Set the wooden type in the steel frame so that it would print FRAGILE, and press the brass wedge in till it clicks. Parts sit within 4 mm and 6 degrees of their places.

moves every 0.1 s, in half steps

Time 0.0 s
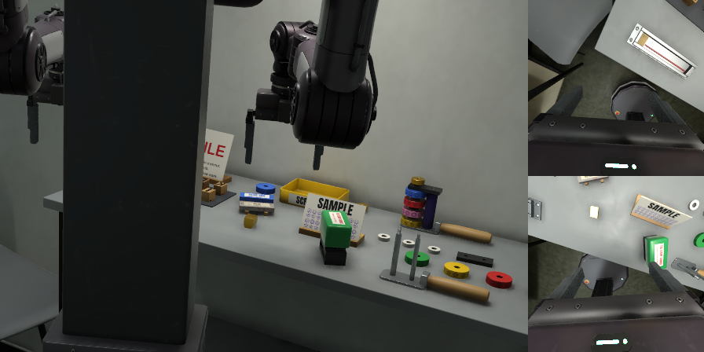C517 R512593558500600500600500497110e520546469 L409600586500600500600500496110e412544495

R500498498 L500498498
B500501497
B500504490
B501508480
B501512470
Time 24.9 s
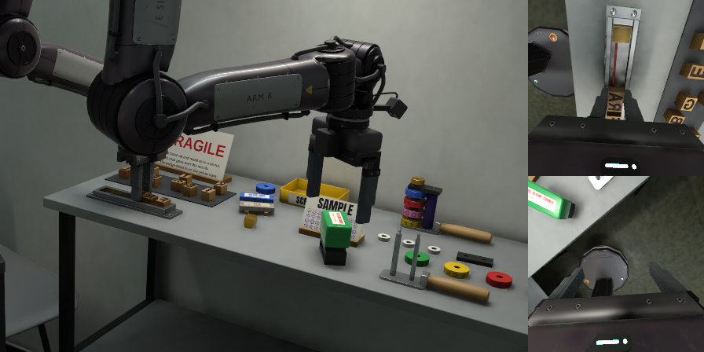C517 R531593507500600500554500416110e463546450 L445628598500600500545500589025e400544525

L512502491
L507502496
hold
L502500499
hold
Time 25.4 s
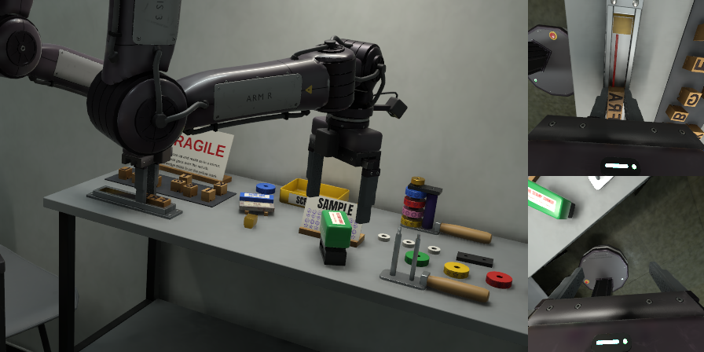C517 R531592507500600500554500416110e463546450 L447628597500600500545500589025e400544526

hold
L500500498500500498510
L500500498500500498506
hold
hold
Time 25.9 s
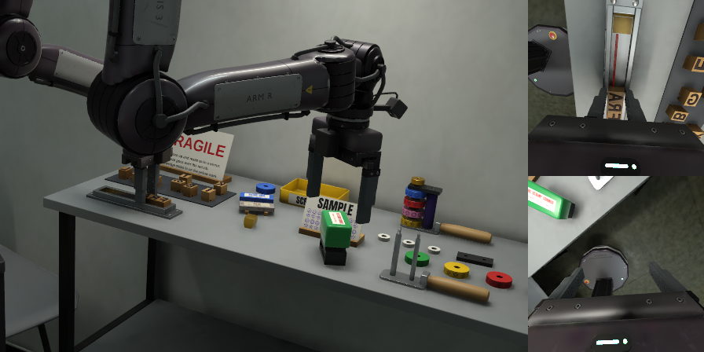C517 R531593507500600500554500416110e463546450 L447628597500600500545500589031e400544526

L500500498
hold
L499488498
L499468498
L504462511
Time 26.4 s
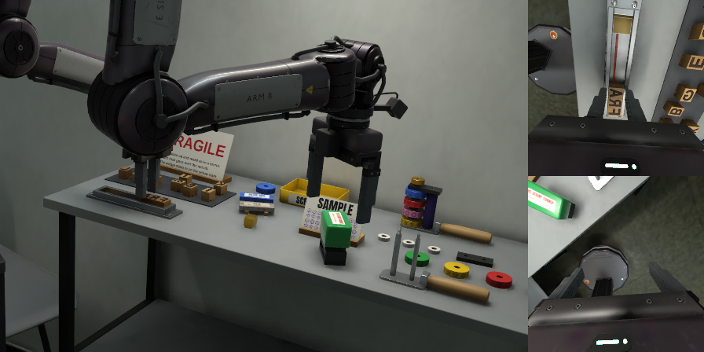C517 R531593507500600500554500416110e463546450 L448624597500600500545500589031e399544525

L515472534
L528484558500502500500
L534492574
L536496582500502500500
L536500582
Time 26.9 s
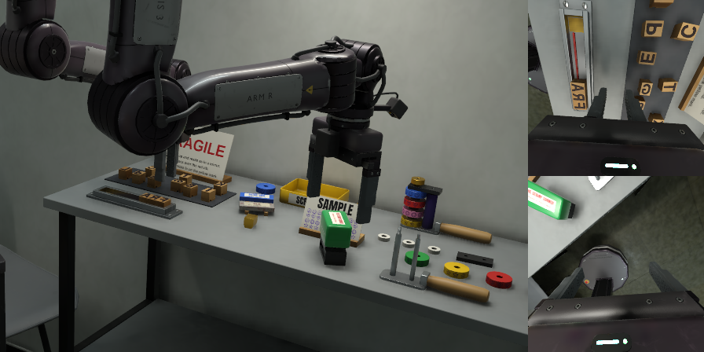C517 R532593507500600500554500416110e463546450 L456621616500600500546500589031e407547539

L533504571
L525508553500502500500
L513506532
L505500514
hold
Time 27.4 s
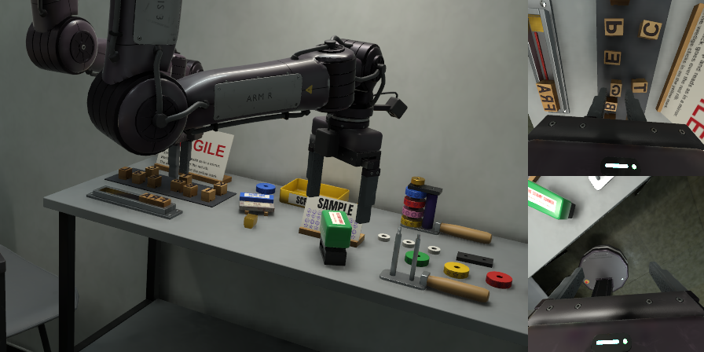C517 R531592507500600500554500416110e463546450 L461623626500600499547501588031e415546551

hold
hold
hold
L500514498502500500500
L501526496
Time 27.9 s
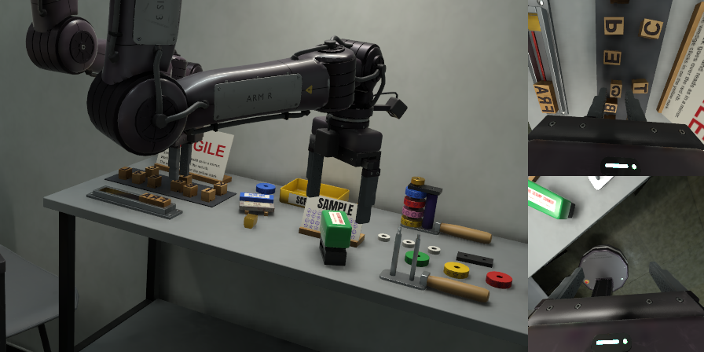C517 R531593507500600500554500416110e463546450 L461625626500600500547500588031e416546551

L501526496
L500518498
L498508500
hold
L500498498
hold
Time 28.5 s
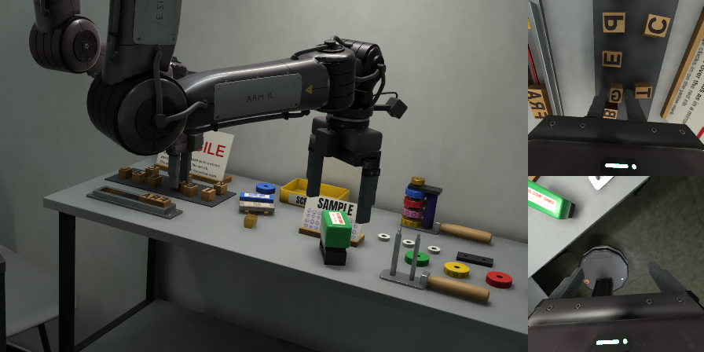C517 R531592507500600500554500416110e463546450 L461629626500600500547500588031e417545552

L500498498500500498469
L499498498
hold
hold
hold
hold
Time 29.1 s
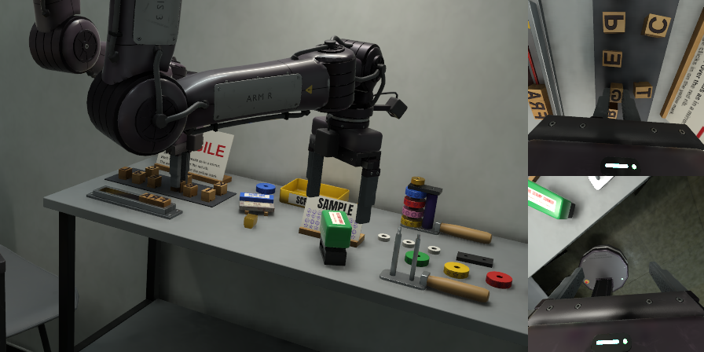C517 R531593507500600500554500416110e463546450 L461629626500600500547500588019e417545552

L499492498
L499468498
L497444495500504500500
L486452482500528500500
L473476467500554502500
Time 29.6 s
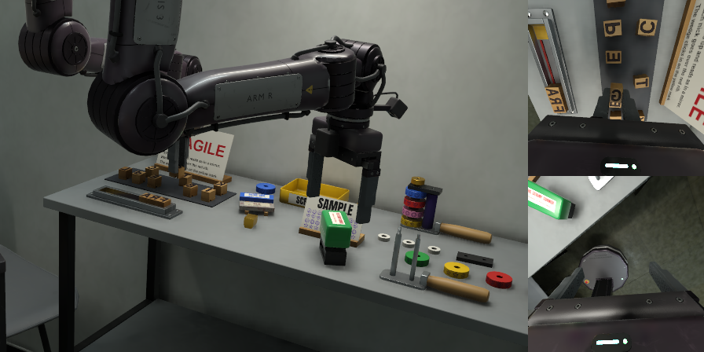C517 R531593507500600500554500416110e463546450 L459620624500600500559499581019e413546549

L459490455500576502500
L453494448500590500500
L449496445500596500500
L449498445500598500500e447494463
L449504445500598500500e448492469
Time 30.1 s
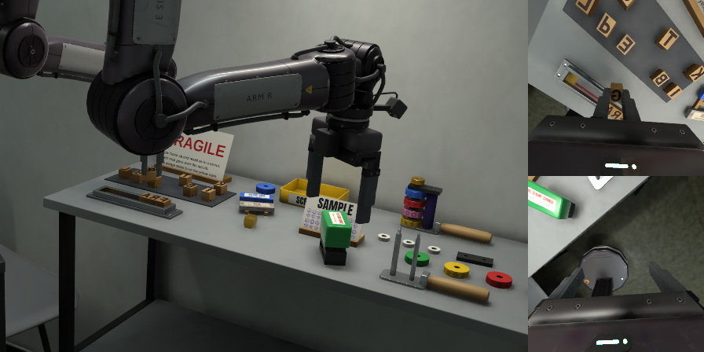C517 R531593507500600500554500416110e463546450 L446619610500600501600500506019e399546537

L451508447500594500500
L461508456500576502500
L472508469500554502500
L486506482498528500500
hold
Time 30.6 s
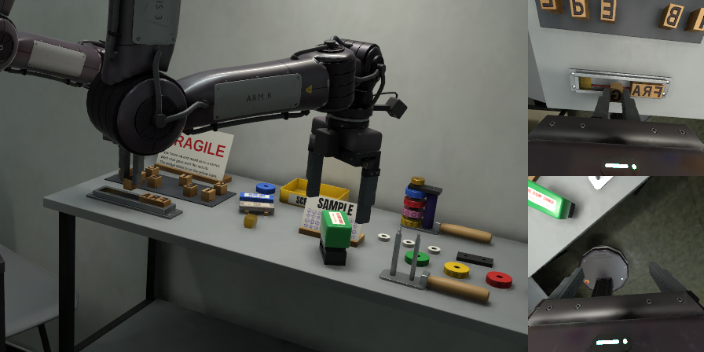C517 R531593507500600500554500416110e463546450 L439621601500600500589500455019e389544532

L500498498500500500500
hold
hold
L497510497500500500500
L495520497
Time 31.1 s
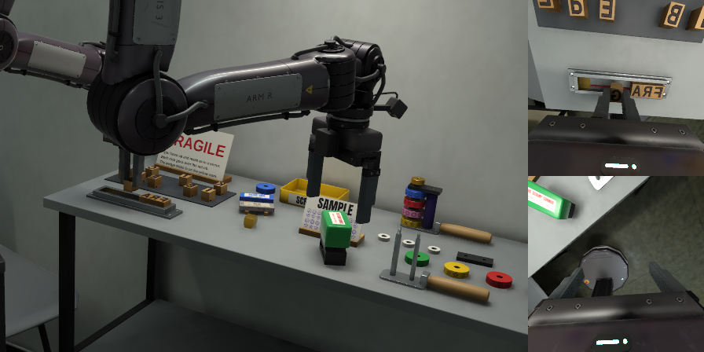C517 R531593507500600500554500416110e463546450 L439622601500600500589500455019e389544533

L494524499
L498520500
L500518498
L499516498
L499508498
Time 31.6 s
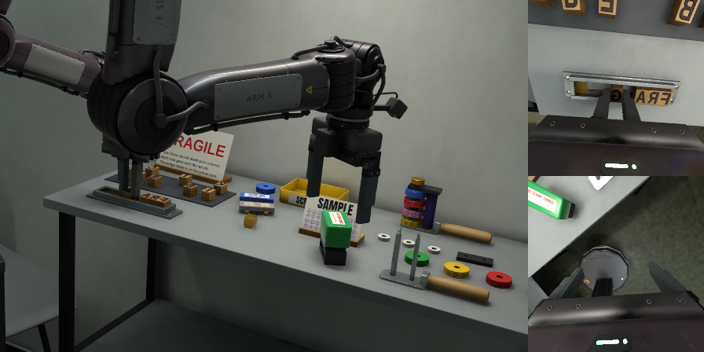C517 R531593507500600500554500416110e463546450 L438628601500600500590500455019e387543535

L500502498
hold
L499500498
hold
hold
L499500498500500500516
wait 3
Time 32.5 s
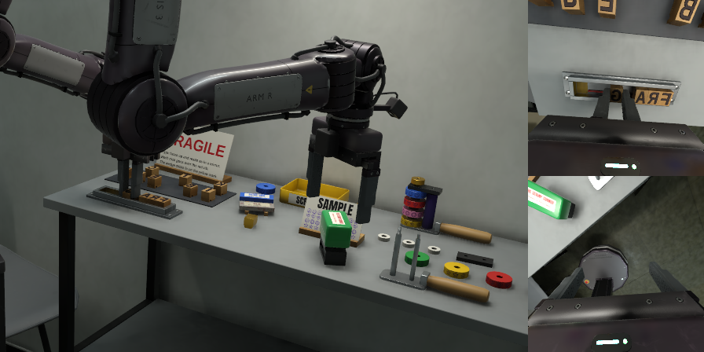C517 R531593507500600500554500416110e463546450 L438628601500600500590500455026e387543536

hold
hold
L500486498
L500466498
L512462503500486500500
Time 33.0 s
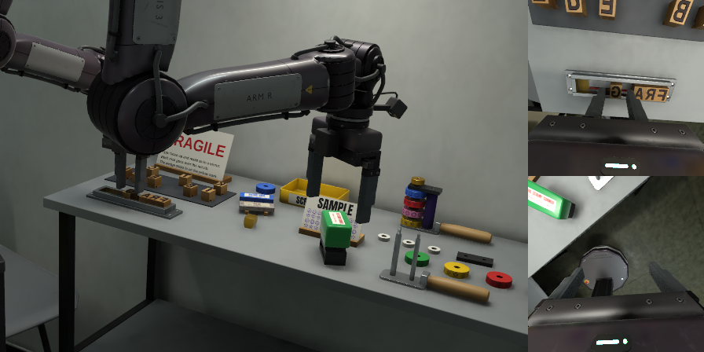C517 R531592507500600500554500416110e463546450 L438624601500600500590500457035e387544534

L534474512500460500500
L559486520500434500500
L576492526500414500500
L582494527500406500500
L584496528500404500500
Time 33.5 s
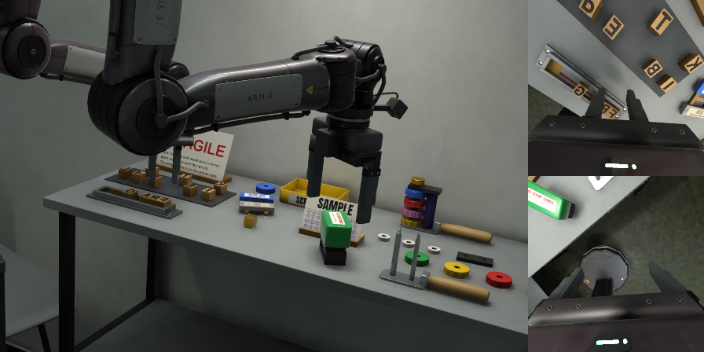C517 R532593507500600500554500416110e463546450 L457621608500600500596500527035e400546538

L583500530500402500500
L583502530502402500500
L572504525502414500500
L555506519502434500500
L535506510502458499500
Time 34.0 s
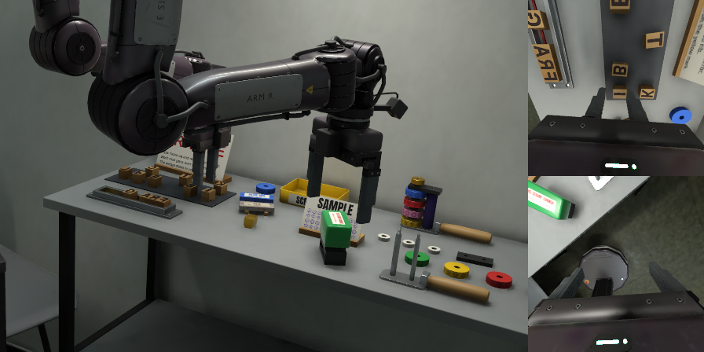C517 R532593507500600500554500416110e463546450 L476623615499600500550500587035e417546549

L514502503500482498500
hold
hold
hold
L500512500502502500500
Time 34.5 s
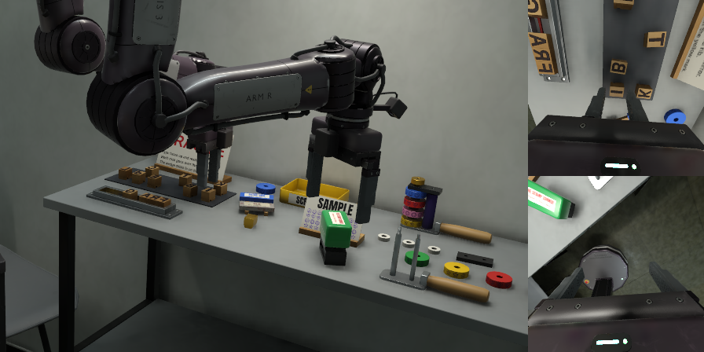C517 R531593507500600500554500416110e463546449 L477623615500600500546500589035e419545549

L502524500
L500524500500502500500
L499518498
L499508498
L499502498
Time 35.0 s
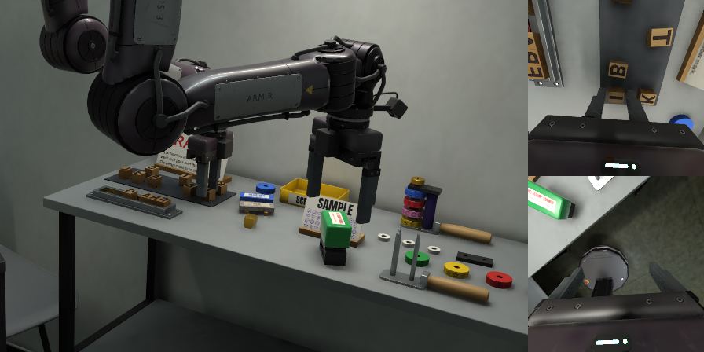C517 R531593507500600500554500416110e463546450 L477629615500600500547500588035e421545550

hold
hold
L500498498500500500465
hold
hold
hold
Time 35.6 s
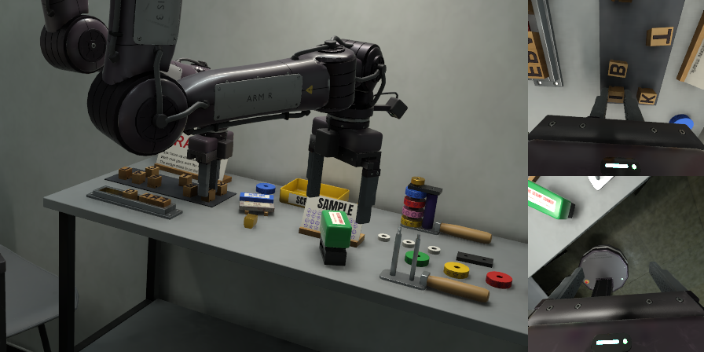C517 R531593507500600500554500416110e463546450 L478629615500600500547500588025e421545551

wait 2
L498498500
Le492500508
hold
L498494500e488500509
L499470498
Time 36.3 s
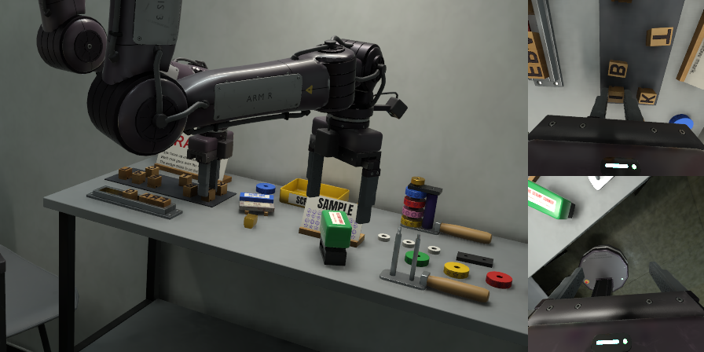C517 R531593507500600500554500416110e463546450 L478628615500600500547500588025e419545552

L495444497
L476450490
L448474486
L421490479500498500500
L407492478
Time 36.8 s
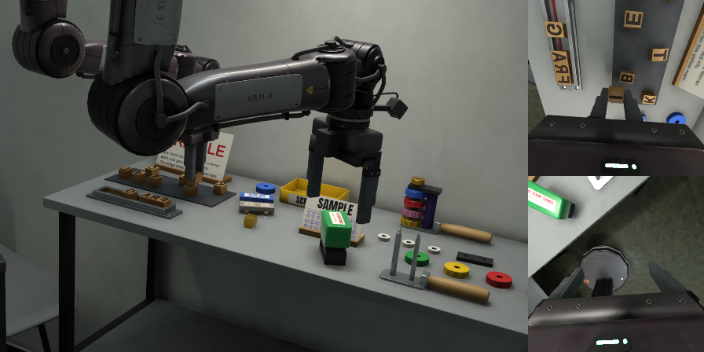C517 R531593507500600500554500416110e463546449 L467619613500600500547500588025e410547544

L401496477
L401500475500498500500
L401504475
L403506477
L420508481
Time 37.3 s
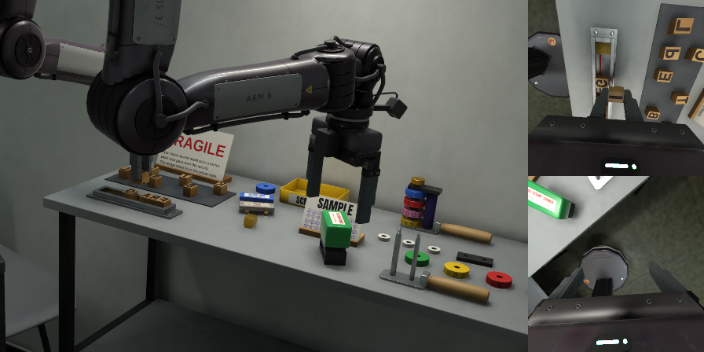C517 R531593507500600500554500416110e463546450 L440619607500600500546499589025e400545527

L442508486500498502500e486492474
L467504492e486496491
L488502497
hold
hold
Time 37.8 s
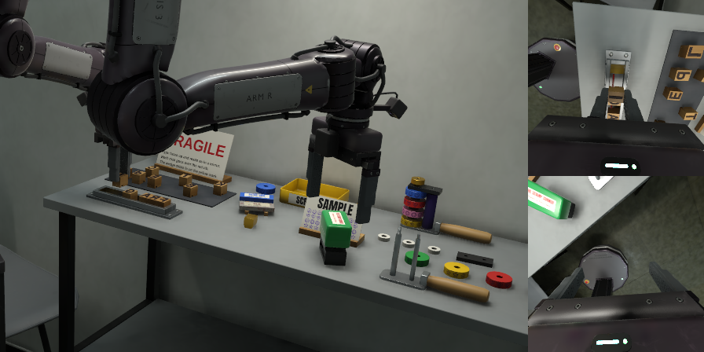C517 R531593507500600500554500416110e463546450 L432621605500600500545500589025e398544524

hold
L499498498
L499500498
L501504496500498498500
L503508495
L503512497
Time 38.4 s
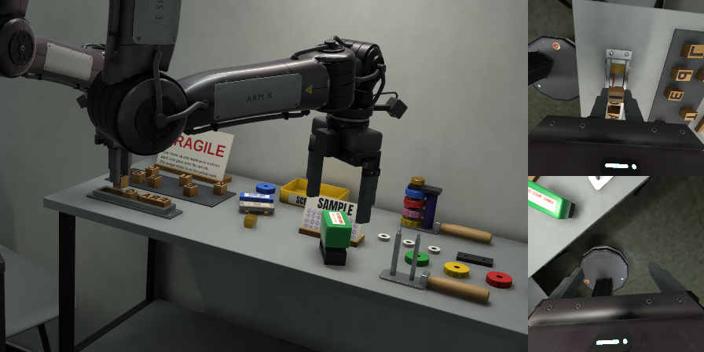C517 R531593507500600500554500416110e463546450 L433622604500600500544500590025e398544523

L500516498
L498520500
L503518497
L512516493
L519512488
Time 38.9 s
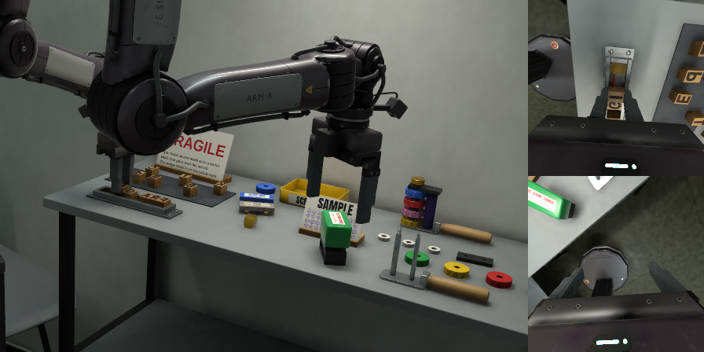C517 R531593507500600500554500416110e463546450 L434627604500600500544500590025e398544525

L522504487
L517500488
L512500493
L505502495
hold
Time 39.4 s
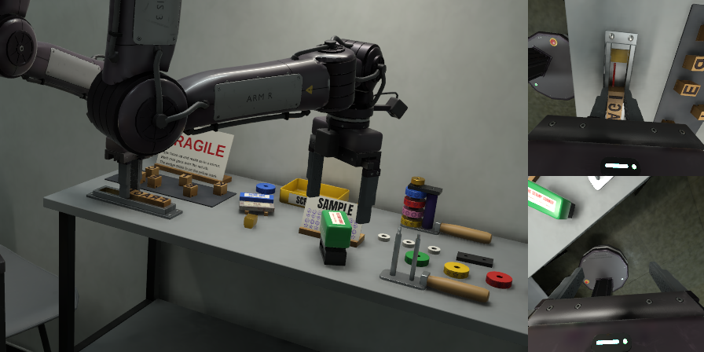C517 R531593507500600500554500416110e463546450 L438628602500600500544500590025e398544525

hold
hold
L500500498500500500510
hold
hold
hold
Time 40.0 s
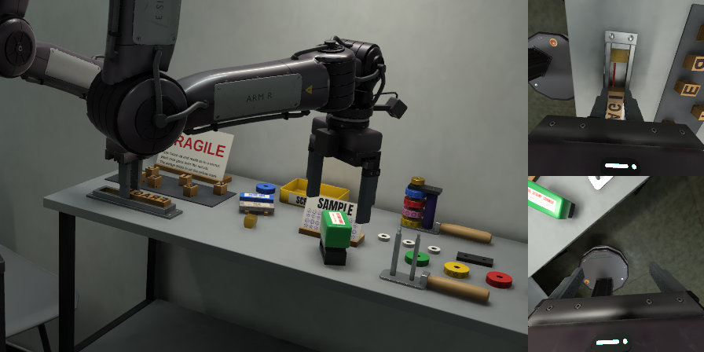C517 R531593507500600500554500416110e463546450 L438628602500600501545500590025e398544526

hold
hold
L499496498
L499478498
L498460501
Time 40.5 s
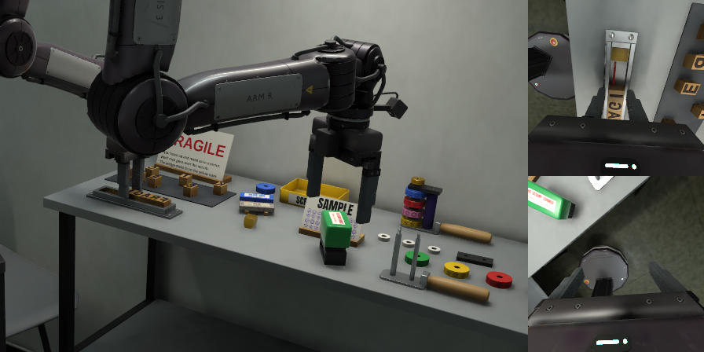C517 R531593507500600500554500416110e463546450 L439626601500600500545500590035e398544525

L493464521
L486480544500498500500
L483490566500496500500
L479494579500496500500
L480496586500496500500
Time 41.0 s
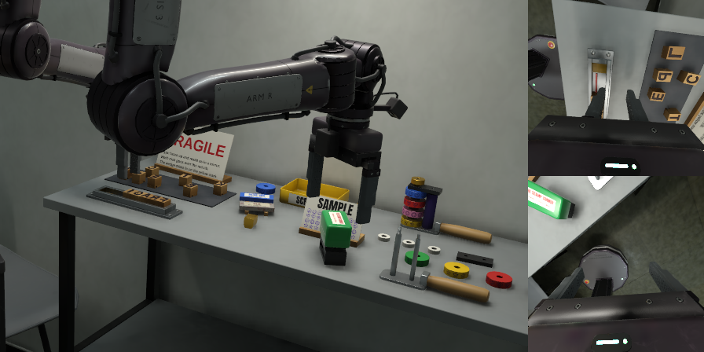C517 R531593507500600500554500416110e463546450 L435621615500600500543500591035e403546532

L478498585500496500500
L476500585500496500500
L476502583502496500500
L482504568
L489506549500498498500
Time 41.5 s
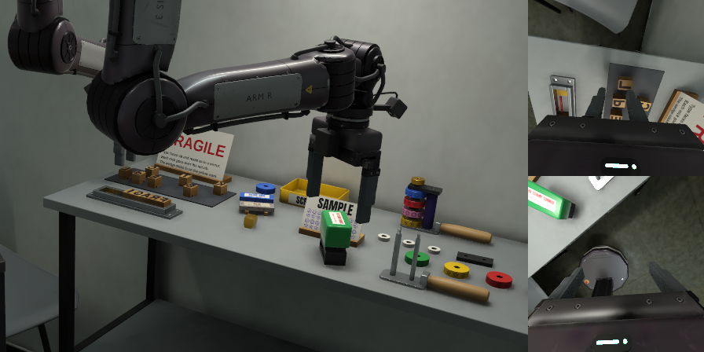C517 R531592507500600500554500416110e463546450 L429622638500600500539500592035e408546552

L492504525
hold
hold
hold
hold
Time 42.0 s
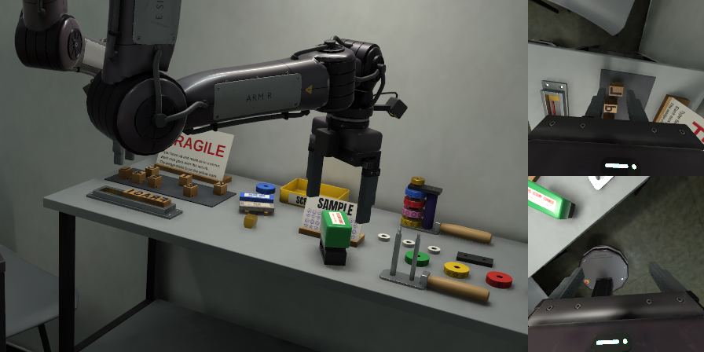C517 R531592507500600500554500416110e463546450 L428623641501600500539499592035e409546555

hold
L500500498
hold
L500498498
hold
hold
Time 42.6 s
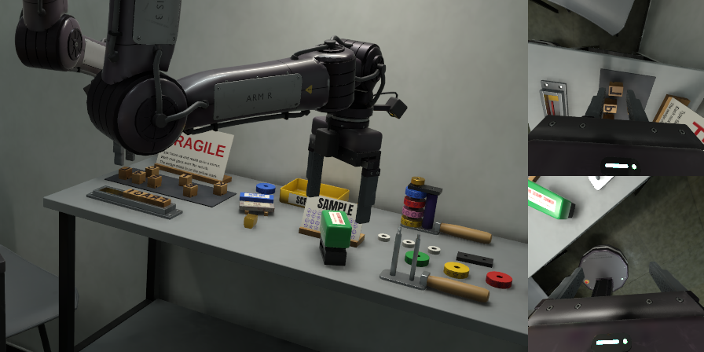C517 R531593507500600500554500416110e463546450 L429623641501600500539499592035e409546555

L500512498501500502500
L500524498
L499524498500500502500
L500518498e493498513
Le494498507
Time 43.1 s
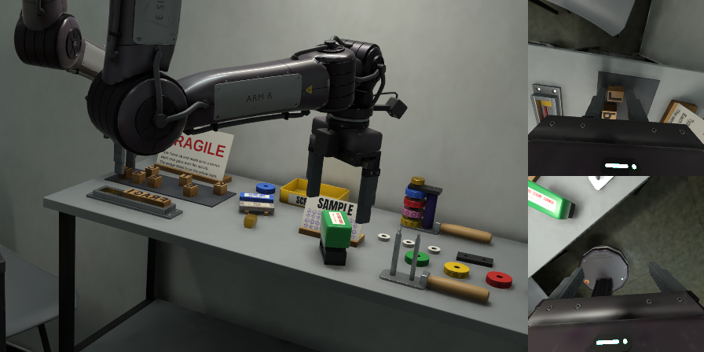C517 R531593507500600500554500416110e463546450 L429628641499600500539500592035e408545557

hold
hold
hold
L499498498500500500465
hold
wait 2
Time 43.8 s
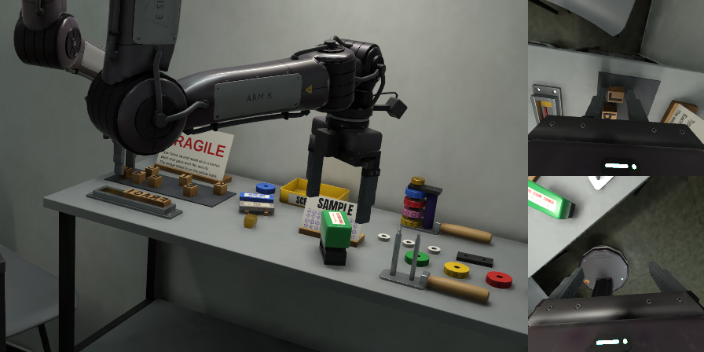C517 R531593507500600500554500416110e463546450 L429628641499600500539500592028e408545557

hold
hold
L501494496
L501468496
L500444492
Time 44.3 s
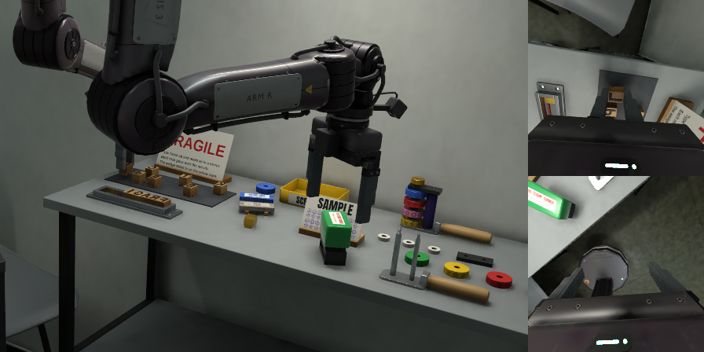C517 R531593507500600500554500416110e463546450 L429624641499600500539500592025e408545556

L501450467
L506470438500502500500
L510486412500506500500
L512494398500506500500
L511502392500506500500
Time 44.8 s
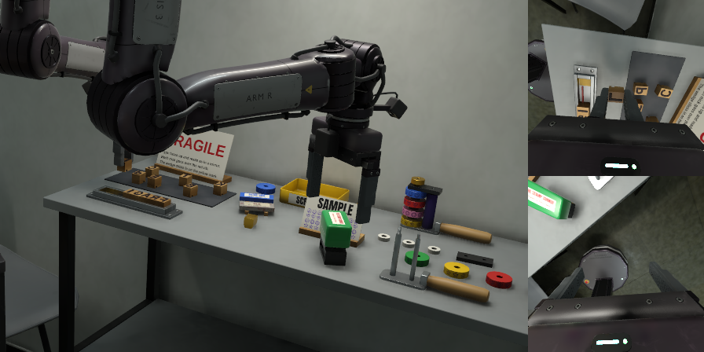C517 R531593507500600500554500416110e463546450 L431618621499600501542499591025e404546538

L510506396
L507508415500504500500
L506510440
L503508468498502500500
L502502490
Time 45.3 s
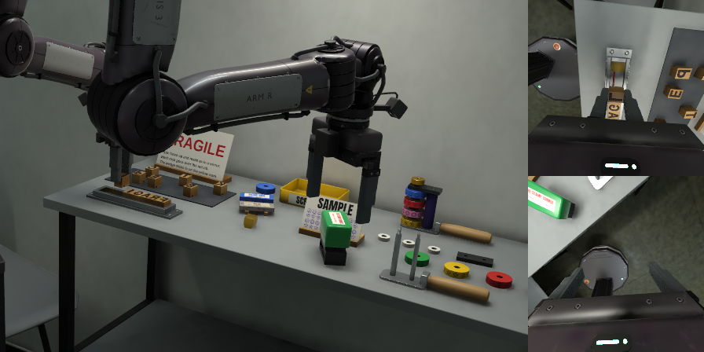C517 R531593507500600500554500416110e463546450 L433620604499600500545500589025e398544524

hold
hold
hold
hold
L496502499
L496506499500500498500
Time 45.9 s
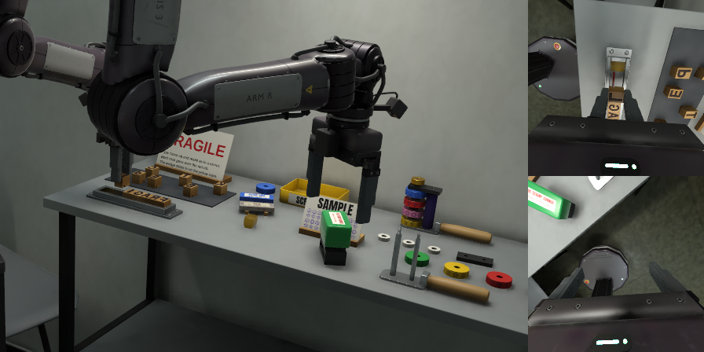C517 R531593507500600500554500416110e463546450 L433621604499600500545500590025e398544524

L498512500
L499516498
L498518500
L498518500
L499518498
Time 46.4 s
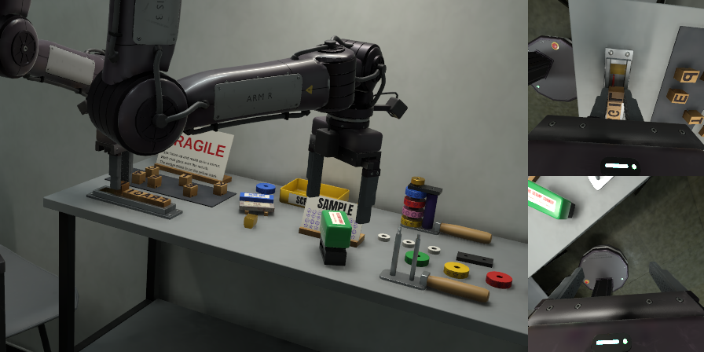C517 R531593507500600500554500416110e463546450 L433625604500600500545500589025e399544524

L501514496e491502510
L503510497e491500510
L503504497e499500506
Le501500502
hold
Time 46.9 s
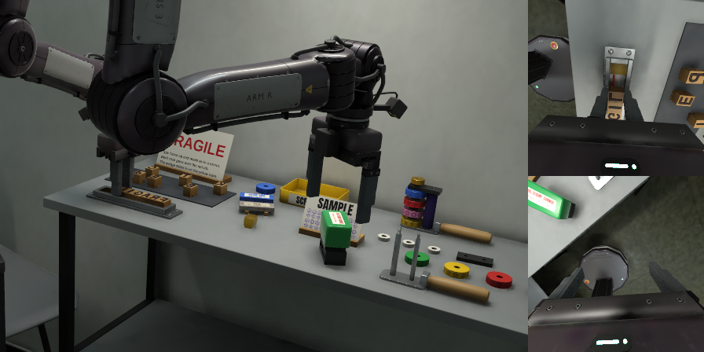C517 R531593507500600500554500416110e463546450 L434628604500600500545500590025e398544526

hold
L500500498500500500510
hold
hold
hold
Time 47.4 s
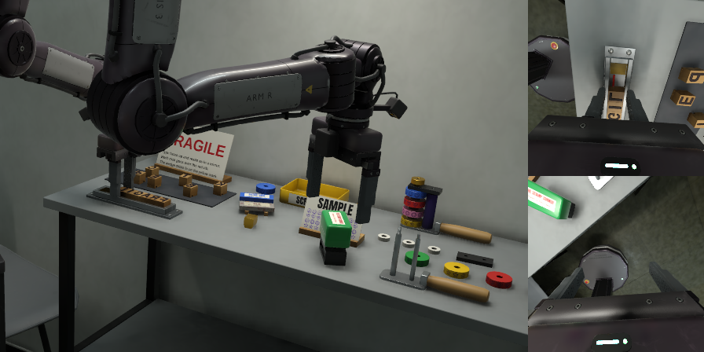C517 R531593507500600500554500416110e463546450 L434628604500600500545500589035e398544526

hold
L499498498
L499486498
L499466498
L504462511
L514474530
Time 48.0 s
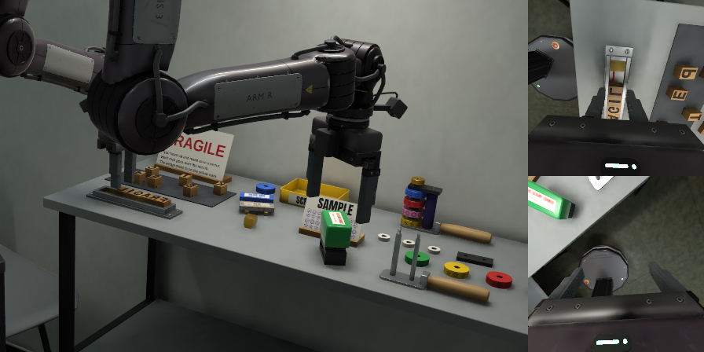C517 R531592507500600500554500416110e463546450 L434623605500600500545500590035e398544525

L525486553500502500500
L532494567
L536498576
L534500576
L530502567
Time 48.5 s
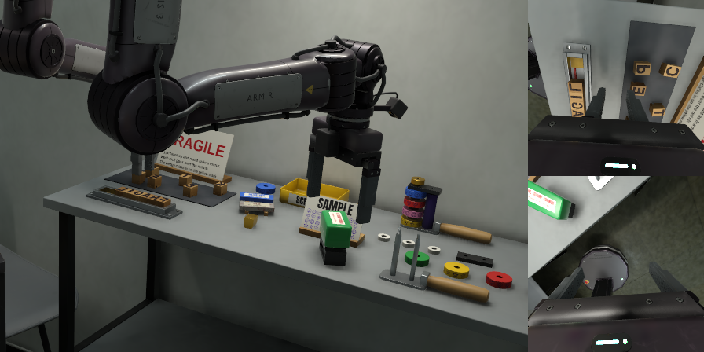C517 R532593507500600500554500416110e463546450 L443621623500600500545500589035e406546542

L523506551
L514506530
L506502510
hold
hold
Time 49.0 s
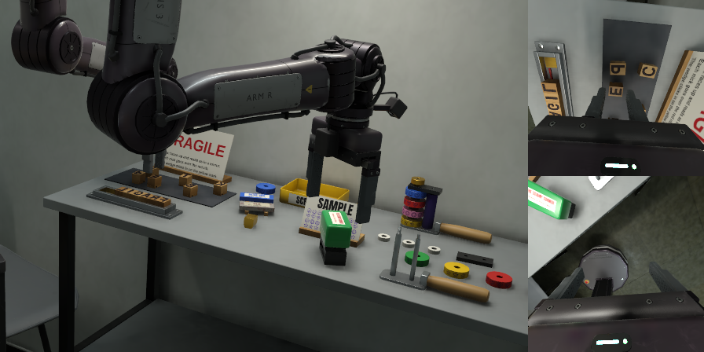C517 R531592507500600500554500416110e463546449 L446623631500600500545500589035e410546550

hold
hold
L500514498
L502526499500502500500
L500526498
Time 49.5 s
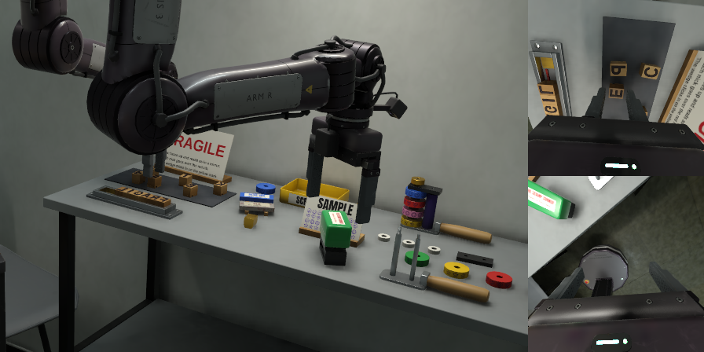C517 R531593507500600500554500416110e463546449 L447626631500600500546500589035e410546551

L500518498
L499508498
hold
L499498498
hold
L500498498500500500465
hold
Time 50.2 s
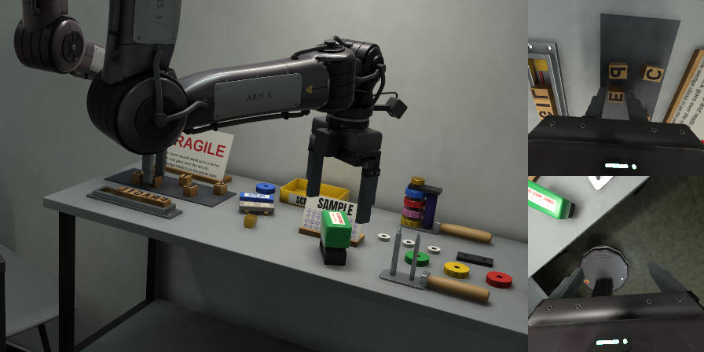C517 R531593507500600500554500416110e463546449 L447629631500600500546500589035e410546552

hold
L499498498
hold
hold
hold
hold
